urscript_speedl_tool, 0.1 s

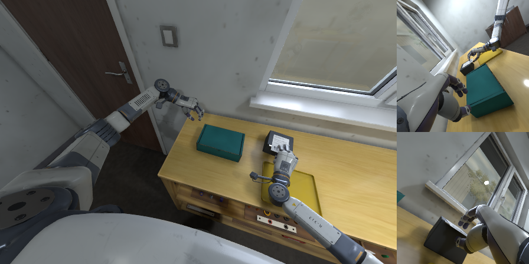R 396 551 354, 40 50 77, 23 -86 45, 25, tips 15 27 125, 23 66 126, 6 67 125, -10 40 66, -21 39 59. L -12 477 513, 37 93 -8, -91 38 19, 26, tips 15 -26 125, 24 -67 126, 6 -67 125, -10 -41 66, -21 -39 59. Base. Camera 629, 0 75 66, 100 0 0

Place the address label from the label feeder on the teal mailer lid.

speedl(in_tool([0.000, 0.000, 0.000, 0.00, 0.00, 0.00]), a=5) # right
rq_move(218) # right
set_thumb([0.000, 0.000, 0.000]) # right
set_index([0.000, 0.000, 0.000]) # right
set_middle([0.000, -0.016, 0.000]) # right
set_ring([0.000, 0.000, 0.000]) # right
set_little([0.000, 0.000, 0.000]) # right
speedl(in_tool([0.000, 0.000, 0.000, 0.00, 0.00, 0.00]), a=5) # left
rq_move(186) # left
set_thumb([0.000, 0.000, 0.000]) # left
set_index([0.000, 0.000, 0.000]) # left
set_middle([0.000, 0.000, 0.000]) # left
set_ring([0.000, 0.000, 0.000]) # left
set_little([0.000, 0.000, 0.000]) # left
set_base([0.000, 0.000, 0.00])
